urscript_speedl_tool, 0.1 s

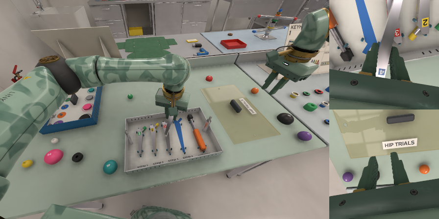R 406 295 356, 1 100 0, -31 1 95, 24. L 27 384 290, 0 100 0, -96 0 27, 20. Base. Camera 457, 0 76 65, 100 0 0

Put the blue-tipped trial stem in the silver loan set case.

speedl(in_tool([0.000, 0.000, 0.000, 0.00, 0.00, 0.00]), a=5) # right
rq_move(200) # right
speedl(in_tool([0.095, -0.109, 0.030, -0.03, -0.02, -1.06]), a=5) # left
rq_move(252) # left
set_base([0.000, 0.000, 0.00])
